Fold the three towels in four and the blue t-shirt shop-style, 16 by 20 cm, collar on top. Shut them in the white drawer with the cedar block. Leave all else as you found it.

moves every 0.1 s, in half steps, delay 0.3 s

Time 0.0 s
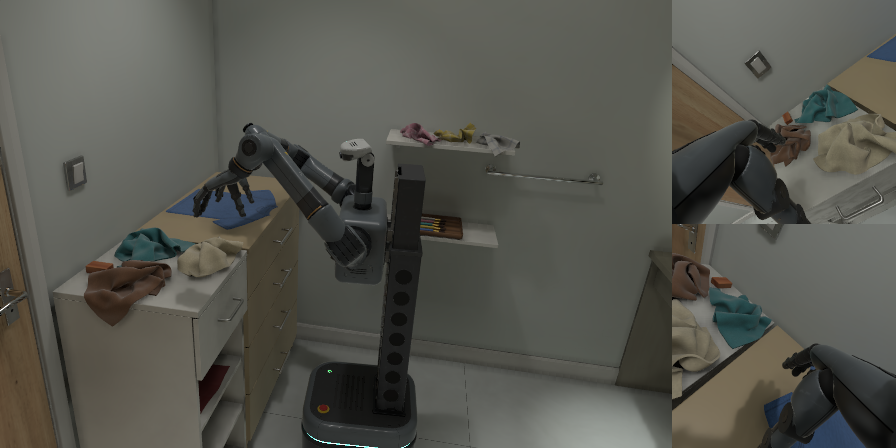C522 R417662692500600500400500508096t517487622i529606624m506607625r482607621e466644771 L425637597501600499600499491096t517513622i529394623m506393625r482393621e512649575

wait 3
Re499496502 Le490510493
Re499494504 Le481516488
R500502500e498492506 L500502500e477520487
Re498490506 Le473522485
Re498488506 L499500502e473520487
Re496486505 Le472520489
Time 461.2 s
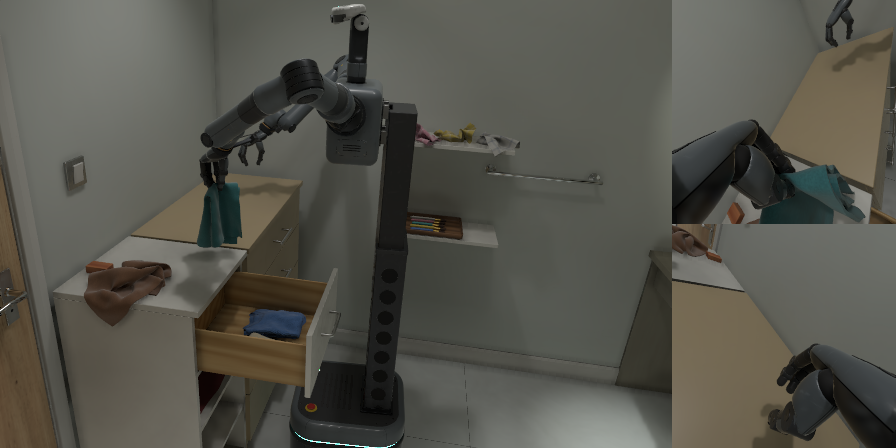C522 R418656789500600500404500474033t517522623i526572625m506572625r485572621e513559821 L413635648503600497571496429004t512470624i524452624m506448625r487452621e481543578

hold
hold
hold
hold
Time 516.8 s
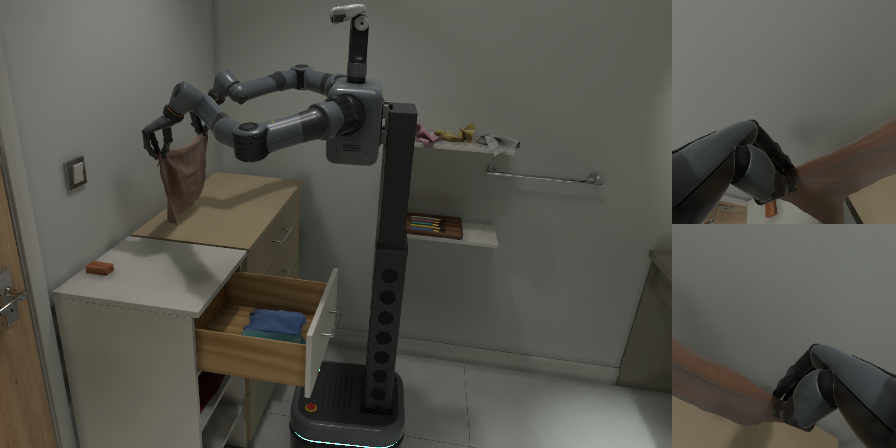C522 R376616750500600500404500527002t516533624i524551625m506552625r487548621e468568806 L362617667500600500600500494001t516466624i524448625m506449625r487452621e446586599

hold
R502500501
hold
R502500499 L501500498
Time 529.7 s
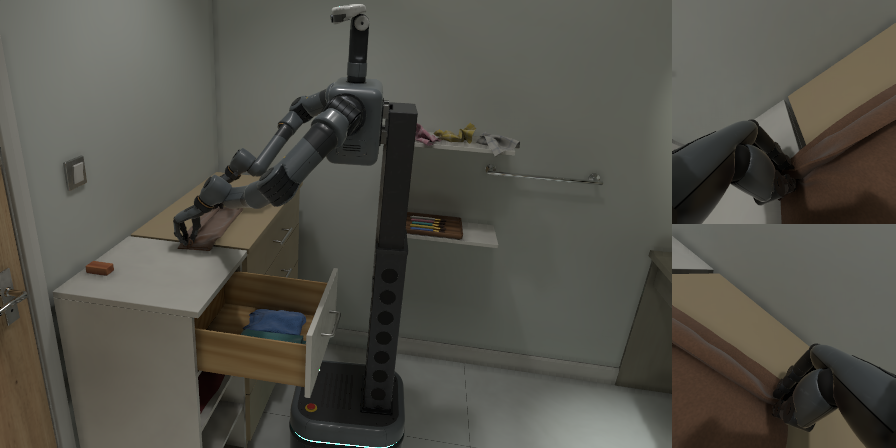C522 R390689744500600500401500517002t516533624i524550625m506551625r487548621e470600801 L383689661500600500600500500001t516466624i524448625m506449624r487452621e465615595

hold
L500502500
hold
hold
R500502500 L500502500
hold
hold
L500502500
hold
R500502500
L500502500
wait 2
Rt503519494i499491497m500496498r500502500 Lt503480493i499511495m500503498r500497500
Rt502505498i501506500m500509500r499509501 Lt501495498i500497500m500490501r499489501
Rt501488500i502521501m500519500r498525501 Lt501513500i502482501m500481501r498477502
Rt501482500i502525500m500524500r498528500 Lt500520500i502476500m500478501r498477500
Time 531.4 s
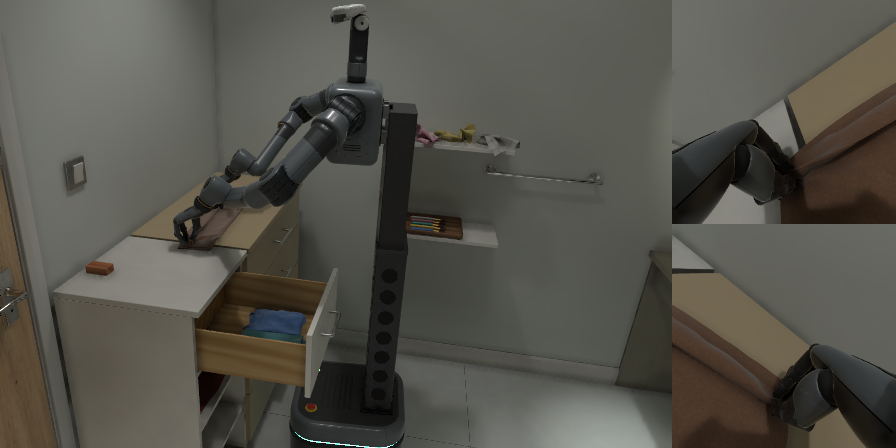C522 R390689744500600500401500517002t516533624i524551625m506551625r487548621e469600801 L383689661500600500600500500001t516466624i524448625m506449624r487453621e465616595

Rt500480500i502522499m500519500r498520499 Lt500522499i502477498m500484499
Rt500490500i501512499m500511500 Lt500513499i501485497m500489499r499491498
Rm500504500 Lt500504500i501491498r499493499
Ri500501500 L500500500i500499500
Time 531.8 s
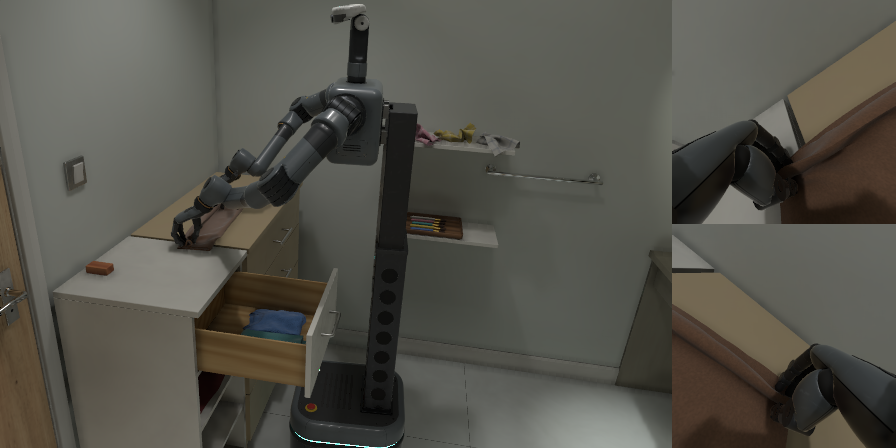C522 R390689744500600500401500517017t517529623i525562626m506564625r486564622e469600801 L383690661500600500600500500016t517470624i525438626m506436625r486437623e465616595

Lt500498500i500502501
hold
Lt500499500
R499502502 L500502500i500501500
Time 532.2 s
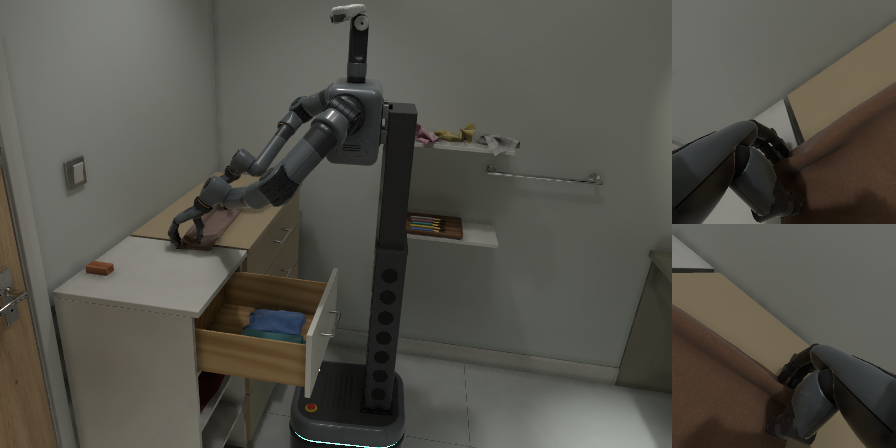C522 R390689744500600500401500517047t517515624i526579625m506579625r485578621e469600801 L383690661500600500600500500050t517486624i527418624m506422624r485422621e465616595

hold
R502502501 L501502498
R502502501 L501502498
L501504498
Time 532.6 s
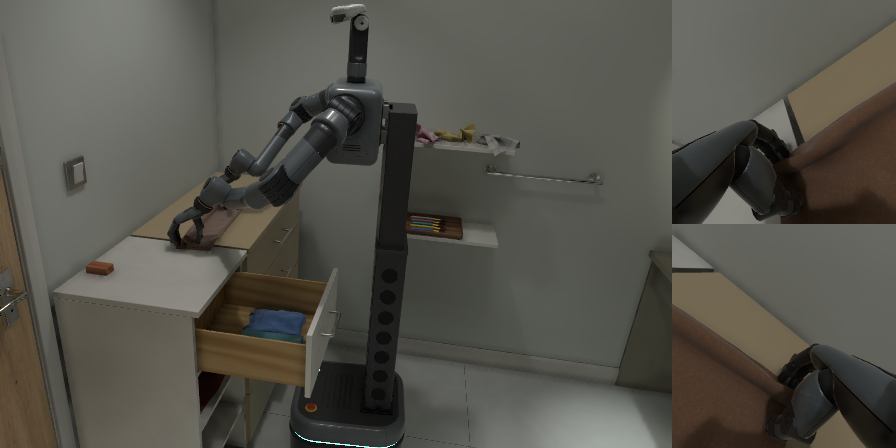C522 R390689744500600500401500517047t517515624i526578625m506579625r485578621e469600801 L383690661500600500600500500047t517485624i526421625m506422624r485421621e465616595

R500502500
R500504500
L499502498
R499502502 Li500501500
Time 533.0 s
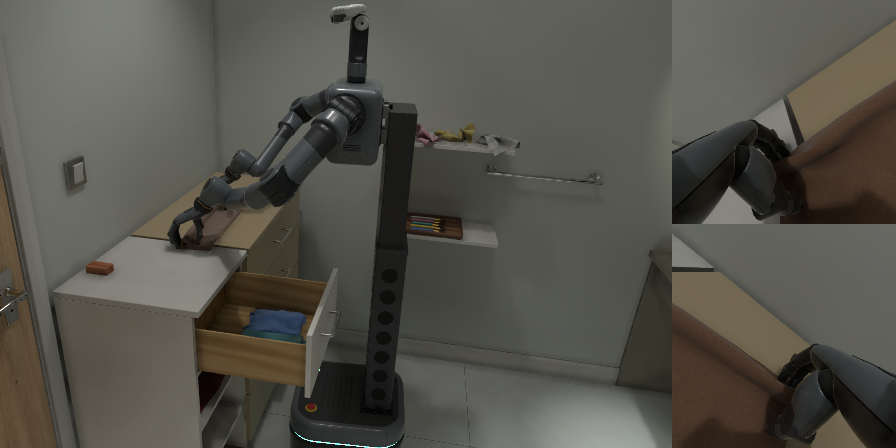C522 R390690745500600500401500517047t517515624i526578625m506579625r485578621e470601801 L383690660500600500600500500047t517485624i526421624m506422624r485421621e465616595

Lm500499501
hold
R500502500
Rt500501500 L501504498
R499502502
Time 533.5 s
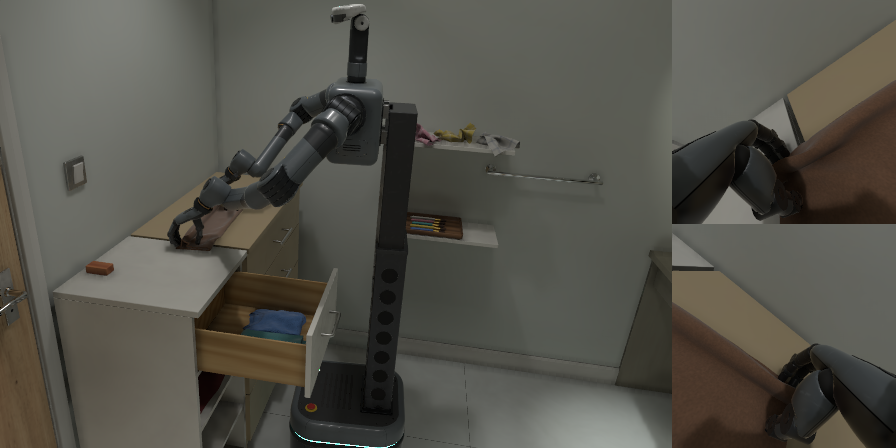C522 R390690745500600500401500517047t517515624i526578625m506579625r485578621e470601801 L383690660500600500600500500047t517485624i526421624m506422624r485421621e465616595

L499502498i500501501
hold
R500502500
Rt499500500
hold
Li500500499
R500500500 L500500500
R500496500 L498496499i500499499m500500499
R498494501 L498494499
R494496500 L496496499
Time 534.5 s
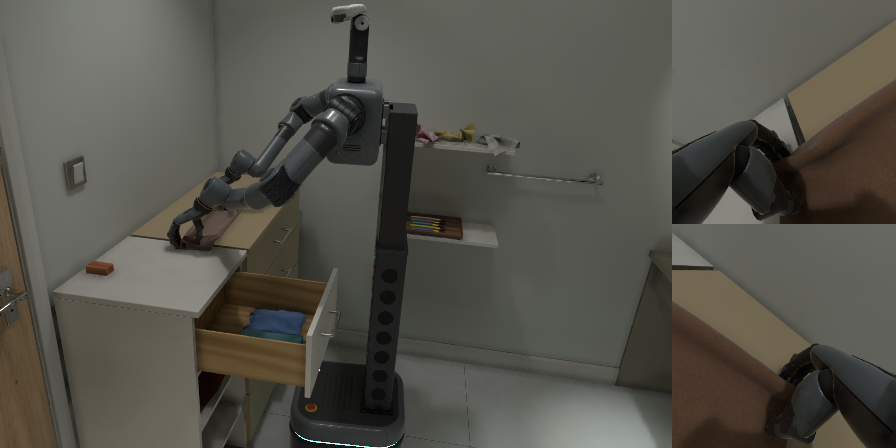C522 R390690745500600500401500517047t517515624i526578625m506579625r485578621e470601801 L383691660500600500600500500047t517485624i526422625m506422625r485421621e465616595

R491498501 L494498500
R489500501499500502500 L493500502m500500501
R489500501 L493500502
hold
